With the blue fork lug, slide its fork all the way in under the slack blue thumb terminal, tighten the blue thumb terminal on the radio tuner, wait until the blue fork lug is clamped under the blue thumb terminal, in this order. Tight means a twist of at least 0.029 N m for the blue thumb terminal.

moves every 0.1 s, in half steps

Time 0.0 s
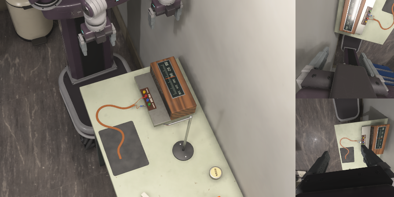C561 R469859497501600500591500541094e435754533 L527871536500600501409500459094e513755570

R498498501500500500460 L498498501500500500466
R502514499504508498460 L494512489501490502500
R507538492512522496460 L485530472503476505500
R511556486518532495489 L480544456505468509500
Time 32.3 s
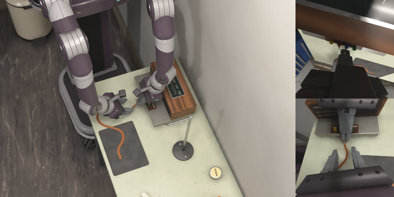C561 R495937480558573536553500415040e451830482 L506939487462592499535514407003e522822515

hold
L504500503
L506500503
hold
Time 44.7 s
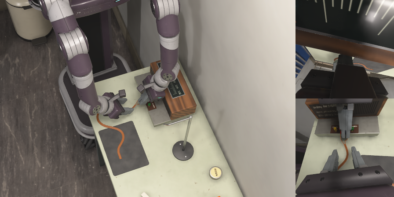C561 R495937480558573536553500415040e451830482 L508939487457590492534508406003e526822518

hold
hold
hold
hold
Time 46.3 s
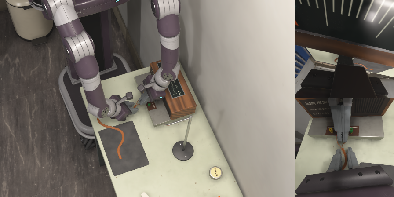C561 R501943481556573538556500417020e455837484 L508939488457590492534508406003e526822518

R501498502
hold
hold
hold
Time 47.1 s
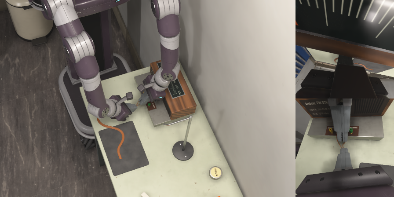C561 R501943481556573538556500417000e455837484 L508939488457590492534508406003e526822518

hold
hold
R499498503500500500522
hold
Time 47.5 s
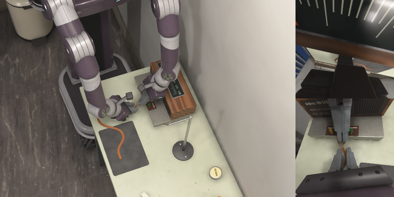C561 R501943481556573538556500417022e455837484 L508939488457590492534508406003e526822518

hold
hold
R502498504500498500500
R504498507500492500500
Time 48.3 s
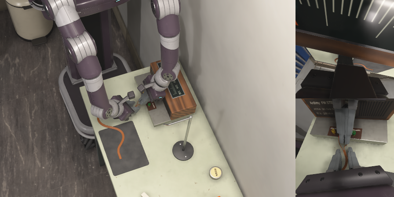C561 R503943482553573543563500422022e456839484 L508939488457590492534508406003e526822518

hold
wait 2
R501500502500500500478
hold
hold
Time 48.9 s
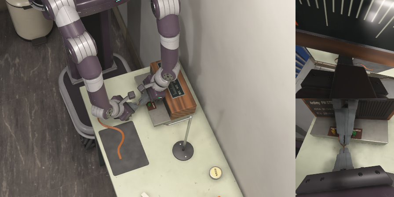C561 R503943482553573543563500423001e456839484 L508939488457590492534508406003e526822518

hold
hold
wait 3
R505496504501508497500
R507496505503516494500
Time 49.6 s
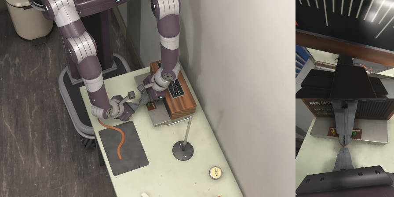C561 R503943482554572543562500421001e456839484 L508939488457590492534508406003e526822518

R508496507505520493500
R506496508505518493500
R504496507
R502496504501504497500
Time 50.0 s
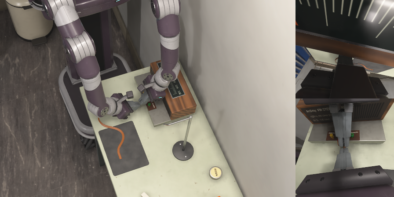C561 R504942483562569538552500415001e455839485 L508939488457590492534508406003e526822518

hold
hold
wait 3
R500498504
hold
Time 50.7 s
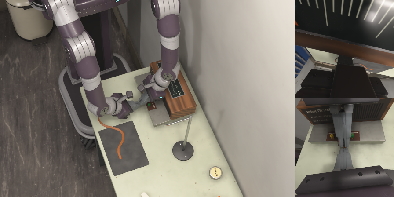C561 R505942484562568538552500415001e455839485 L508939488457590492534508406003e526822518

hold
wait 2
L501498502500500500514
L501498502500500500509
hold
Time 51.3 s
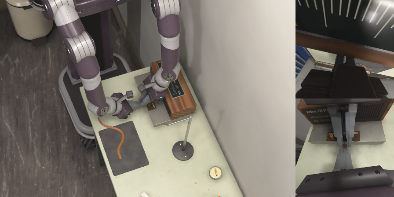C561 R505942484562568538552500415001e455839485 L508939488457590492534508406012e526822518

hold
L499498503
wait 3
L499486503
L499474503
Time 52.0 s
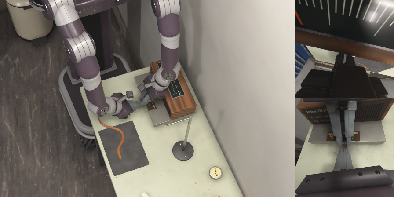C561 R505942484562568538552500415001e455839485 L508938488457590492534508406012e526822518

L498462501
L497462504499502498500
L502470504493514486500
L506484503488526472533
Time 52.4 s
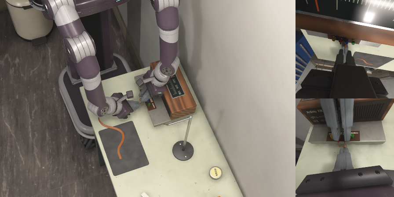C561 R505942484562568538552500415001e455839485 L509931488463592491529502404012e524814519

L508492503485534463500
L508494503485536463500
L508494503487538462500
L509496504487538462500
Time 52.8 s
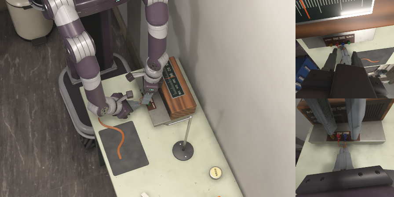C561 R505942484562568538552500415001e455839485 L511930488486598488501488401045e517808519

L509498504489538461500
L507498505490538460500
L508500503490538460500
L509502504492540459500
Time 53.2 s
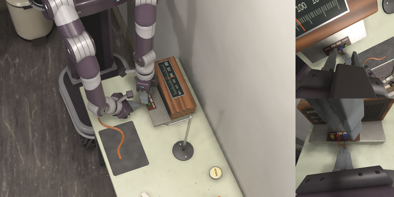C561 R505942484562568538552500415001e455839485 L513930488508598481470485406045e508805516

L510504506494540458500
L508504507496538457500
L508506507496538457500
L509506504497536459500
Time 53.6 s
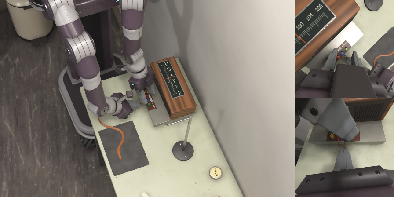C561 R505942484562568538552500415001e455839485 L515931488530591473442495419045e499808513

L506504503497524472500
hold
hold
hold
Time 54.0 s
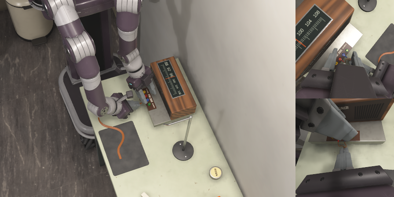C561 R505942484562568538552500415001e455839485 L515931488536588470436500424045e495811513

L503506501500482500470
L505512502500468500500
L504516503500468500500
L503516501500478500500
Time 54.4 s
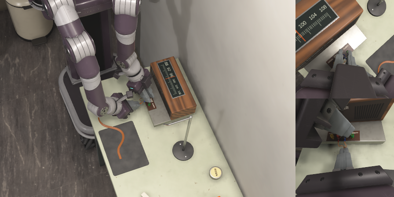C561 R505942484562568538552500415001e455839485 L516934488541588477451500413015e494814512

L501516502500488500500
L499516503
hold
L501502502500500500485
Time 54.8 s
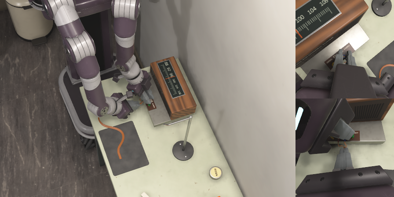C561 R505942484562568538552500415001e455839485 L516937488542588479454500411015e493817512

L501498502
hold
hold
L500498500500508500500
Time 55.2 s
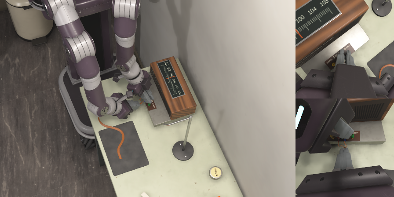C561 R505942484562568538552500415001e455839485 L517937489542588479454500411009e493817512

L501498497499542498500
L500498496499578498500
L497498495501596497500
L498498496503600496500
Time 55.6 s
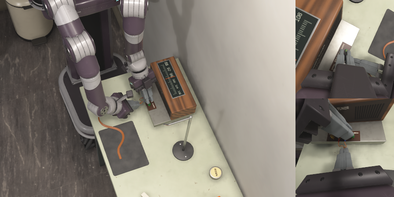C561 R505942484562568538552500415001e455839485 L515937488523588459414499449009e500816512

L497498499503600496500
L497498499500600496500
R499498503 L498498501499600494500
L499498503499594494500
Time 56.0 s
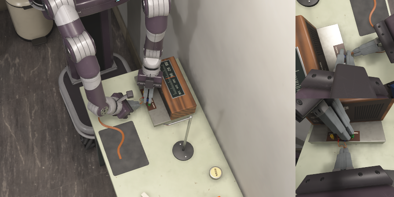C561 R505942484562568538552500415001e455839485 L513937487489588454402497519009e518816514

L502498504499562494500
hold
hold
hold
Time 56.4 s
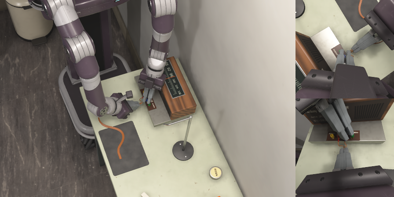C561 R504942484563568538552500414001e455839485 L513937487482588457407499537009e523816515

L508498503499500498500
hold
hold
L505498502499498498515
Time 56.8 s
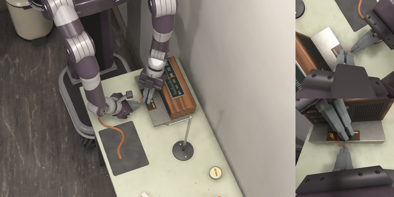C561 R504942484563568538552500415001e455839485 L513937487482588456407499537011e523816515

L503498501501492497507
L503498501502458499500
L503498501500422500500
L505498502499402498500
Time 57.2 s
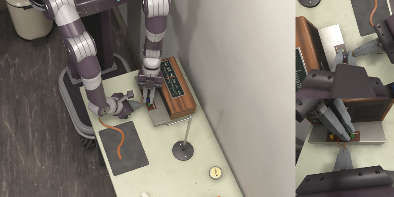C561 R505942484562568538552500415001e455839485 L514937487499588453400499501016e517816514

L506498503499398498500
L506498503500396500500
L505500506500396500500
L506500508500396500500
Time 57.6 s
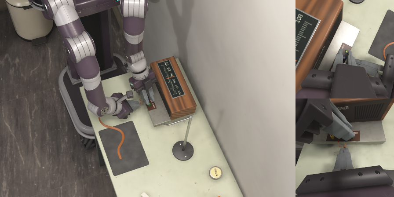C561 R505942484562568538552500415001e455839485 L516937488531588465425500434016e500816513

L503498510500404500500
L499498507500438500500
L498500505500476500485
L500500504500496500500
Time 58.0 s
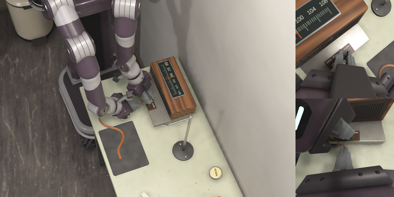C561 R505942484562568538552500415001e455839485 L517937489542588479454500411009e494817512

hold
hold
L500498500500506500500
L499498498500540500500
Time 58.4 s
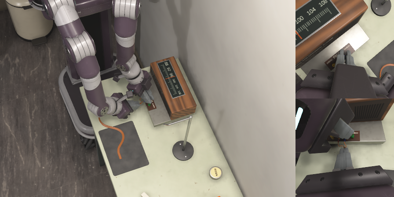C561 R505942484562568538552500415001e455839485 L517937488542588478453500412009e494817512

L497498495499578498500
L495498496501598497500
L495498498503600496500
L495498498503600496500
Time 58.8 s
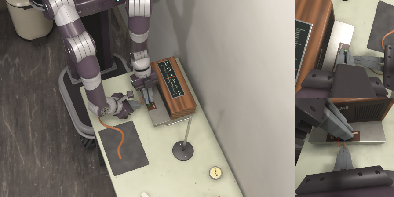C561 R505942484562568538552500415001e455839485 L515937487515588455406498465009e504816514

L494498501502600495500
L494498501499602494500
L495498503499596494500
L500498504499560494500
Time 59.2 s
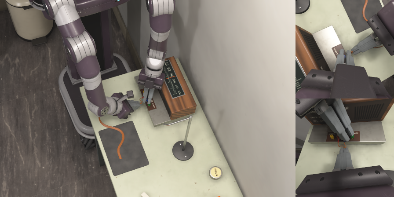C561 R505942484562568538552500414001e455839485 L513937487483588456406498533009e521816515

L502498504500522496515
L504498503500504496507
hold
hold
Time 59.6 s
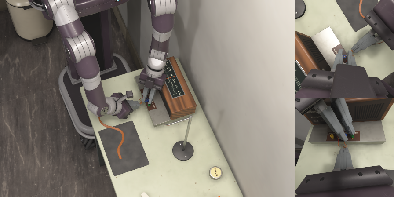C561 R505942484562568538552500415001e455839485 L513937487483588456407500537016e523816516

L501498502500492500500
L502498499500458500500
L502498499499422503500
L505498502498404501500
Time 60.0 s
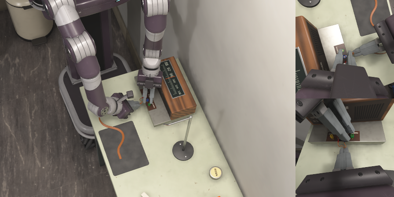C561 R505942484562568538552500415001e455839485 L514937487495588453400499510016e517816515

L506498503500398500500
L506498503500396500500
L507498505500396500500
L505498506500396500500
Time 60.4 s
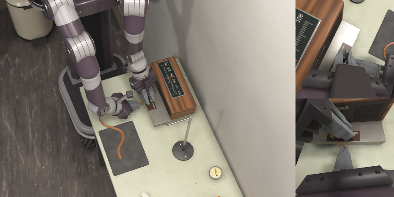C561 R505942484562568538552500415001e455839485 L516937488531588465425500434016e500816514

L504498507500404500500
L498498505500438500500
L498498505500476500484
hold
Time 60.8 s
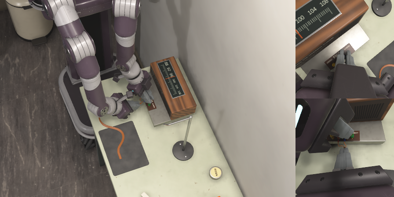C561 R505942484562568538552500415001e455839485 L517937489542588478454500411009e494817513

hold
hold
hold
hold
hold
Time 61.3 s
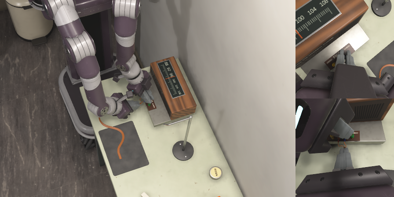C561 R505942484562568538552500415001e455839485 L517937489542588478454500411009e494817513

hold
L499498498500540500500
L498498496499582498500
L495498496501600497500
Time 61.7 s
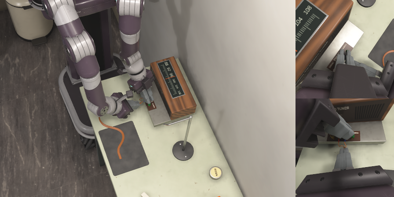C561 R505942484562568538552500415001e455839485 L516937488530588463424498435009e497817514

L496498497503600496500
L495498498503600496500
L496498500502600495500
L494498501501600493500
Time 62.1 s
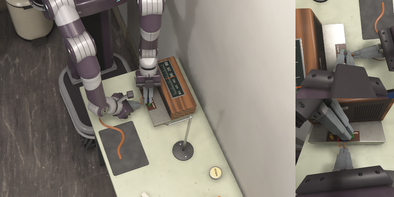C561 R505942484562568538552500415001e455839485 L514937487497588453400498501009e513816516

L495498503499594494500
L499498503497562495500
L502498504497524495514
L504498503500502496507
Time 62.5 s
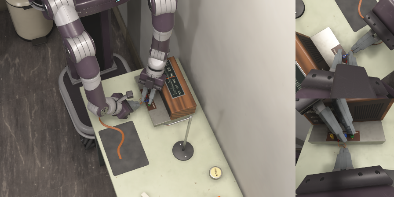C561 R505942484563568538552500414001e455839485 L513937487482588456407499537022e523816517

hold
L503498501499500498500
L500498500499494498500
L502498499500460500500
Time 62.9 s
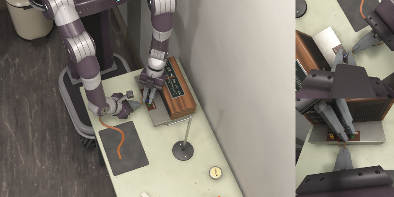C561 R505942484562568538552500415001e455839485 L513937487485588456405500532016e522816517

L503498501500422500500
L505498502500402500500
L506500503500396500500
L506498503500396500500
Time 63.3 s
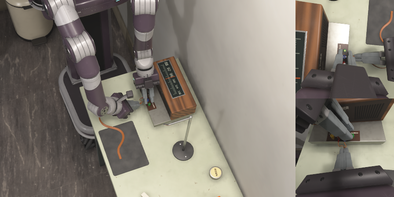C561 R505942484562568538552500415001e455839485 L515937487516589456406500465016e508816516

L505498506500396500500
L506498508500398500500
L505500509500404500500
L499500507500438500500
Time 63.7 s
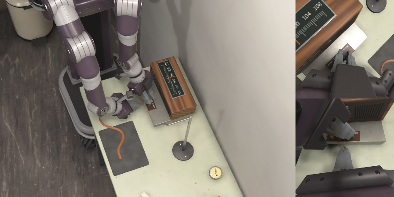C561 R505942484562568538552500415001e455839485 L517937488540588476450500414016e495817514

L496498505500474500484
L499498503
hold
hold
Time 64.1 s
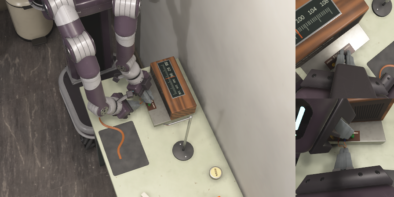C561 R505942484562568538552500415001e455839485 L517937489542588479454500411009e494817513

L500498500500508500500
L499498498499542498500
L498498496499578498500
L495498496502598499500
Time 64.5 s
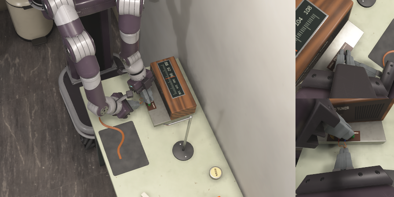C561 R505942484562568538552500415001e455839485 L516937488534588466431499428009e497817515

L496498497504600498500
L495498498503600496500
L496498500500600496500
L494498501499600494500
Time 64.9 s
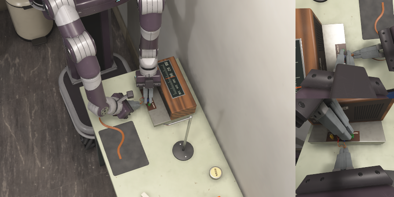C561 R505942484562568538552500415001e455839485 L514937487501588453400497492009e513816517

L495498503498594492500
L499498503499562494500
hold
L504498503
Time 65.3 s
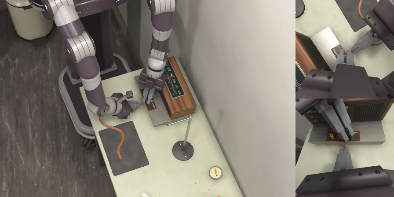C561 R504942484563568538552500414001e455839485 L513937487482588457407499537009e522816518

hold
L504498503499500498500
hold
hold
hold
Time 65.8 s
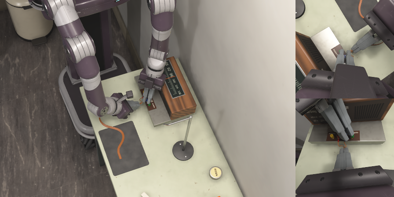C561 R505942484562568538552500415001e455839485 L513937487482588456407500537009e522817518

L503498501499500498515
L503498501500492500507
L502498499500458500500
L503498501500422500500
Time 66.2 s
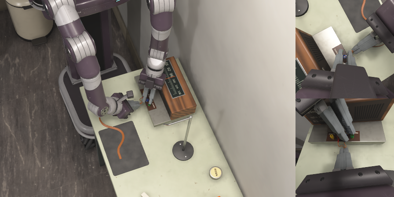C561 R505942484562568538552500415001e455839485 L513937487487588454403499526016e520816518

L505498502500402500500
L506498503500398500500
L507500505500398500500
L508500507500398500500
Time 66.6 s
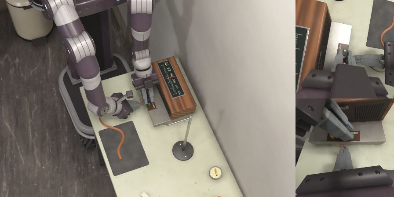C561 R505942484562568538552500415001e455839485 L515937487520588457410499457016e504817517

L506498508500396500500
L505498509501404502500
L500500509501438502500
L498500505502476499484
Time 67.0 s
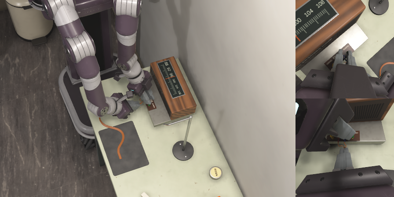C561 R505942484562568538552500415001e455839485 L517937488541588477452499412016e494817514

hold
L500498504500500500500
hold
L498498501500506500500
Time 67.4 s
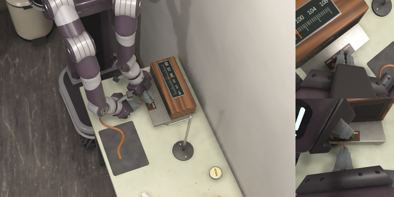C561 R505942484562568538552500415001e455839485 L517937489542588479454500411009e494817514

L499498498499540498500
L495498496499578498500
L495498496502596499500
L494498497504600498500
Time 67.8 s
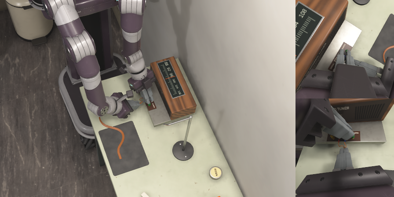C561 R505942484562568538552500415001e455839485 L516937488527588461419499441009e500817517

L492498497503600496500
L493498499500600496500
L491498500499602494500e580500502
L492498502499594494500
